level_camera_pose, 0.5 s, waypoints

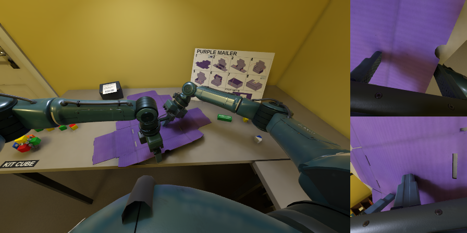R -54 427 400, -59 77 -26, 70 64 32, 0. L -82 425 258, 0 100 0, 40 0 -92, 94. Base. Head -13 43. Camera 444, 0 69 73, 100 0 0
R486607350441577474570564532000 L479606315500600500540500408094 B500500500 E500500

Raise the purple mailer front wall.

R486609350442577474570563532000 L477601320500600500540500408094
